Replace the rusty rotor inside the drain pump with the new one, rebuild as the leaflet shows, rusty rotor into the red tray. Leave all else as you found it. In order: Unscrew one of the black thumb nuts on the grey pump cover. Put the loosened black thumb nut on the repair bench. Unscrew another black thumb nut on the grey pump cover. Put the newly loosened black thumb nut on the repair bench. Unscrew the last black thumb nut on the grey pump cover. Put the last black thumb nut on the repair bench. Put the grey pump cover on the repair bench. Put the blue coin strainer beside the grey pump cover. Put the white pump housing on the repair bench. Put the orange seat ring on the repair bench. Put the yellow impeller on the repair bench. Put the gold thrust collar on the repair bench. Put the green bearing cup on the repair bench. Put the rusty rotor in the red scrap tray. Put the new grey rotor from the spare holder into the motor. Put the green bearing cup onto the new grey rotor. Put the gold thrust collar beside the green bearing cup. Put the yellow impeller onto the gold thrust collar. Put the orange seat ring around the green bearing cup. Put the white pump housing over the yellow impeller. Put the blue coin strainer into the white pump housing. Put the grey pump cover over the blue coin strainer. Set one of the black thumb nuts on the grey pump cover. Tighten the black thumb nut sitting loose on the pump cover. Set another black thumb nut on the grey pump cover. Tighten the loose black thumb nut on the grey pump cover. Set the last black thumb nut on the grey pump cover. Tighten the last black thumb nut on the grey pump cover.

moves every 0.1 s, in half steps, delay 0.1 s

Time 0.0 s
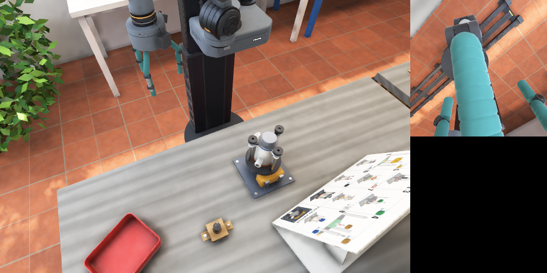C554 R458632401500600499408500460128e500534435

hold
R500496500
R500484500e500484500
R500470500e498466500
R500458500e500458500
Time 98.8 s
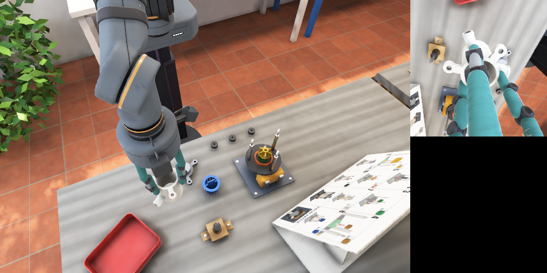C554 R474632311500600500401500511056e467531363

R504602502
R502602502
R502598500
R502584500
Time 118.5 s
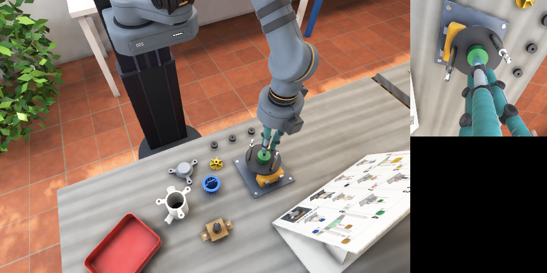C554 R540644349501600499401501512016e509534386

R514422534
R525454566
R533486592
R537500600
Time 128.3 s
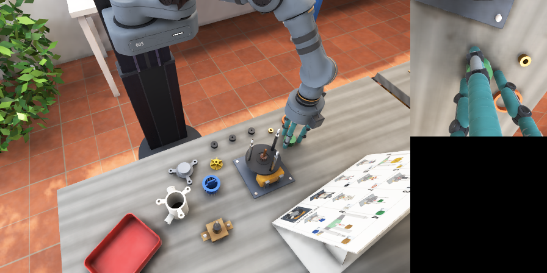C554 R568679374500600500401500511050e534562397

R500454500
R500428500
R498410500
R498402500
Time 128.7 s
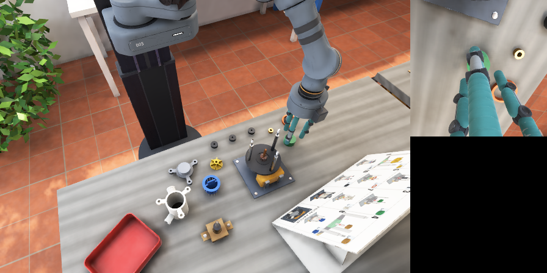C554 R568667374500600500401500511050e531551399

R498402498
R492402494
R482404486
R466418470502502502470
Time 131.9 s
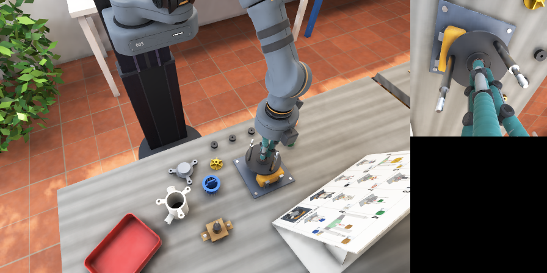C554 R540661349500600500401500511007e514546381

R500428500
R498404502
R498396502
R500392500
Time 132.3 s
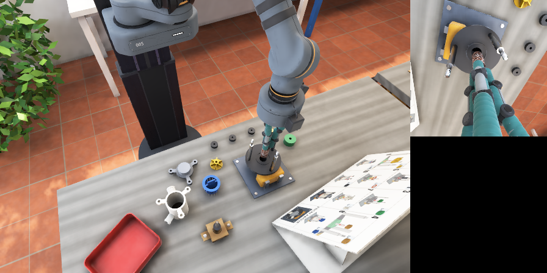C554 R540642349500600500401500511007e509534386

R498394496
R482404488
R462418478
R436448463
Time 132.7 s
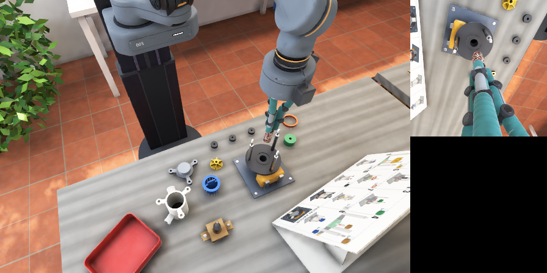C554 R536621347500600500401500511007e502525390

R416476451
R406494445
R406498445
R408500447
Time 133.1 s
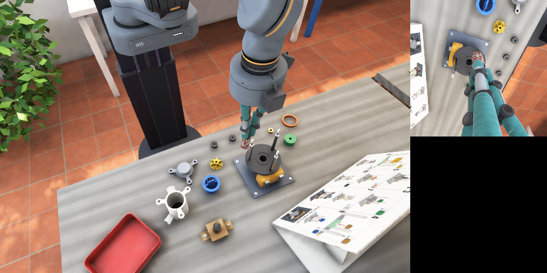C554 R514618333500600500401500511007e490522383

R408500449
R406502447
R406504445
R408506447
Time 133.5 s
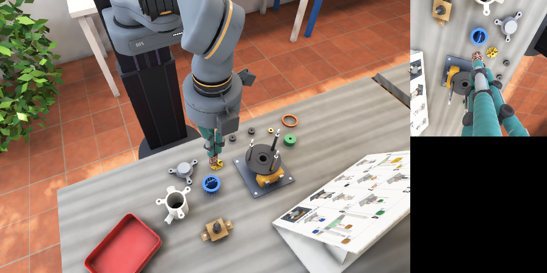C554 R496618323500600500401500511007e479523375

R410506447
R408510447
R408514447
R408520447
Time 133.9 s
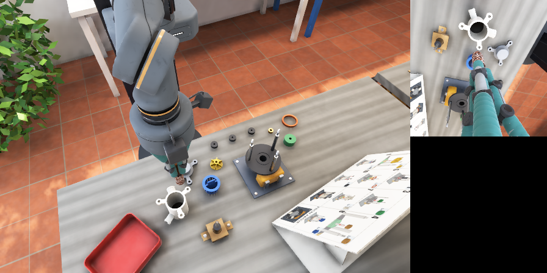C554 R476621311500600501401500511007e467527365

R410524449
R414530449
R416536451
R418548453498502500500
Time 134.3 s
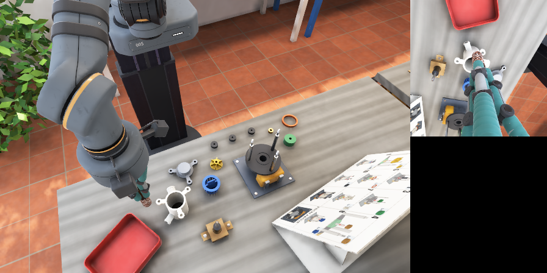C554 R454629298500600501401500511007e455535355

R424560455
R438574463e464564462
R454582470
R474580482
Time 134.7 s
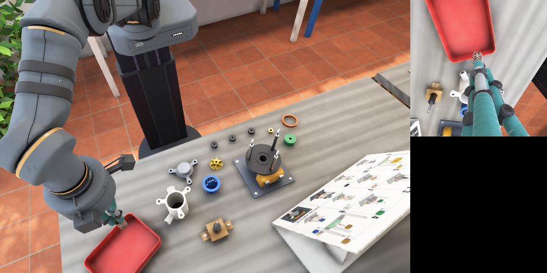C554 R442643291501600501401500511007e445549346

R488568492
R496538496
hold
hold
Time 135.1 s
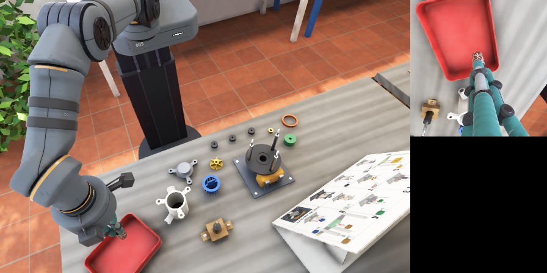C554 R440653290500600500401500512007e444555344

R502500500
R502500500
R502514500
R500538500
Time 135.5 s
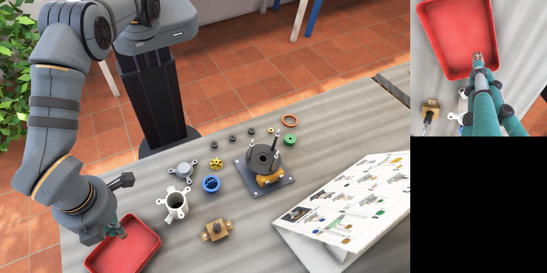C554 R440654290500600500401500512007e444555343

R500554500
R500554500
R500540500
R500522500
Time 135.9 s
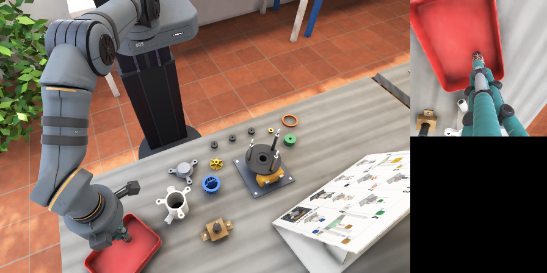C554 R440665290500600500401500512007e444562341

R500508500
hold
hold
R500502500500500500513
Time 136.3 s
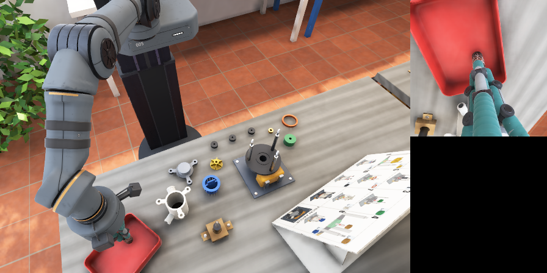C554 R440666290500600500401500512007e444563341

hold
hold
hold
hold
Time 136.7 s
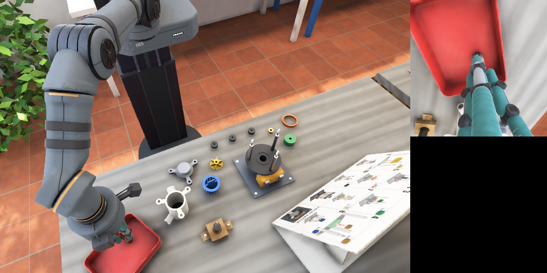C554 R440666290500600500401500512020e444563341

hold
R500482500
R500450500
R516430502
R544432506
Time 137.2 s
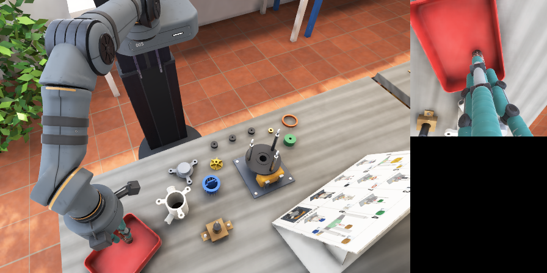C554 R440659290500600499401500512020e445556343

R576452509
R598480511
R608498511
R608502511
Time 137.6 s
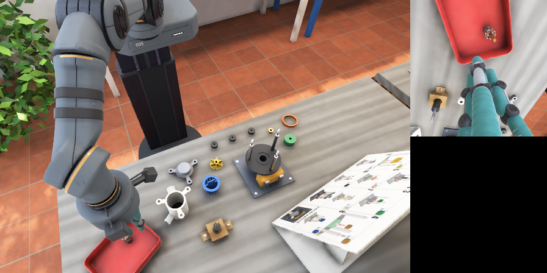C554 R458651292500600499401500511020e458552346

R608500511
R610500513
R610502511
R608504511
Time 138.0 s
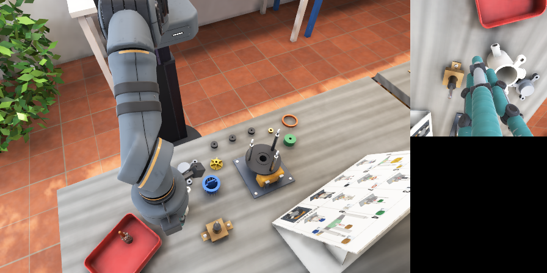C554 R483651295500600500401500512020e473554348

R598504509
R580504507
R550506506
R522504502
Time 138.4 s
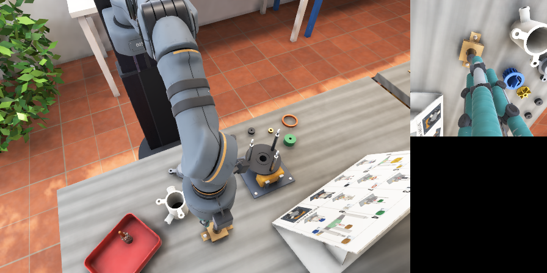C554 R502652297500600500401500512020e483560350

hold
hold
R498500500
R498512498
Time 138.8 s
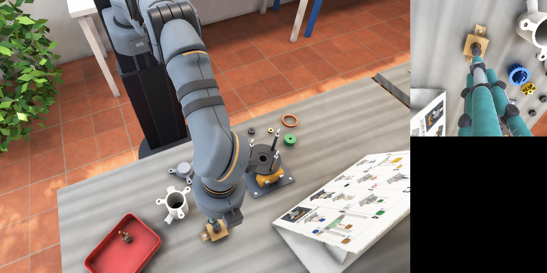C554 R504652297500600500401500512020e483560350

R498532496
R498548496
R500556498
R500550498
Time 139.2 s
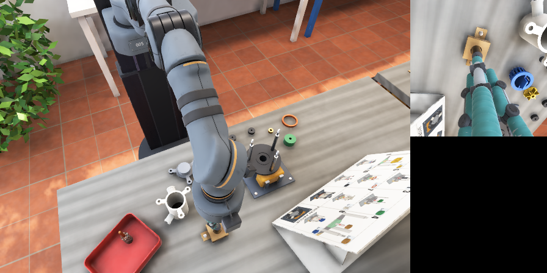C554 R503660297500600500401500512020e483567348

R500538500
R500522498
R500508500
hold
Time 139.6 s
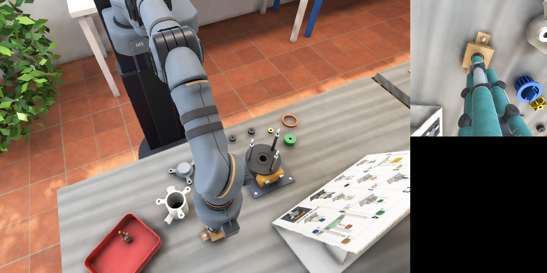C554 R503667297500600500401500512020e483571348

hold
R500500500500500500480
hold
hold
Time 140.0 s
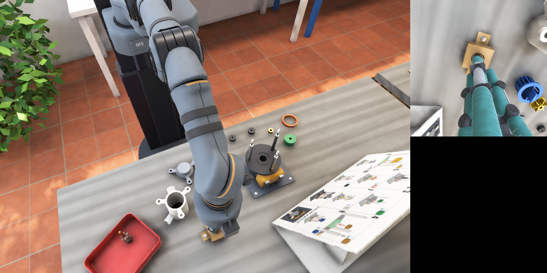C554 R503667297500600500401500512017e483570348

hold
hold
hold
hold
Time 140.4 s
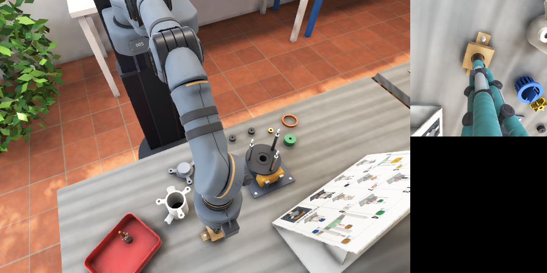C554 R503667297500600500401500512007e483570348

hold
R500482500
R500454500
R502428502
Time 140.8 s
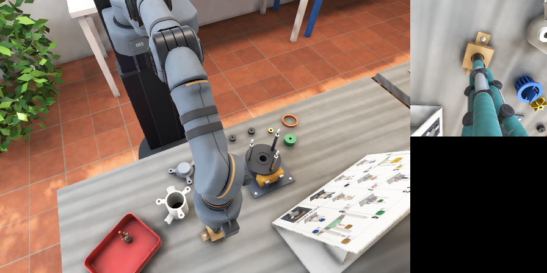C554 R503664297500600500401500512007e483567348

R502410506
R506402512
R514402522
R522406534
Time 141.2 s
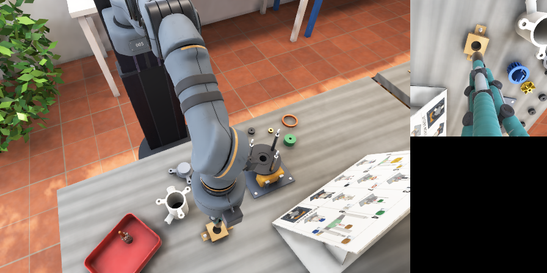C554 R504645298501600499401501512007e483552352

R530412544
R538424554
R545436564
R551450572e534454558
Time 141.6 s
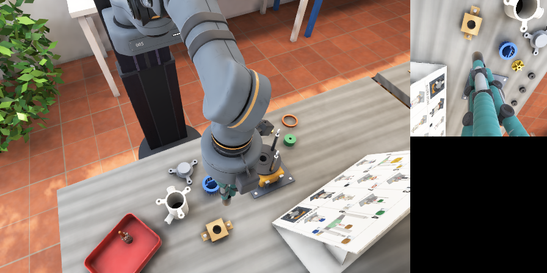C554 R513625310501600499401501511007e487538363

R555462576
R559474581
R561484583
R561490581
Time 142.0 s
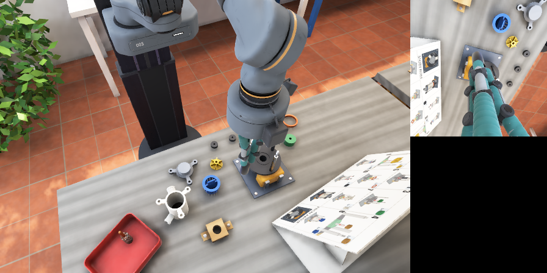C554 R524619325500600499401500511007e495529376

R561496581
R557508580
R555522576
R540546556
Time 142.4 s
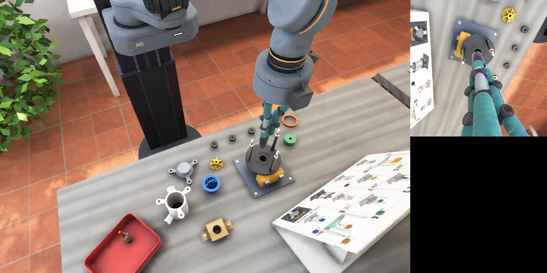C554 R538620345500600500401500512007e502526388

R520578526
R504596506
R498600498
R498588498
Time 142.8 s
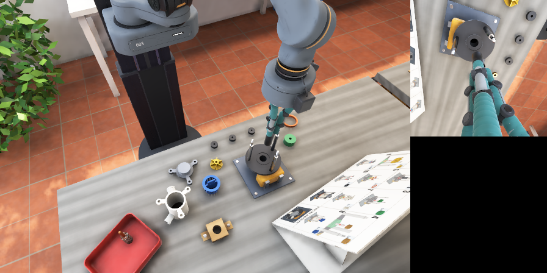C554 R540640349499600501401499512007e508533385

R500568500
R500542500
R500518500
hold
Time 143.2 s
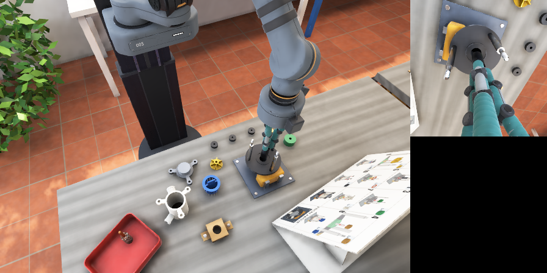C554 R540650349500600500401500512007e511538383

hold
hold
R500508498
R500516498
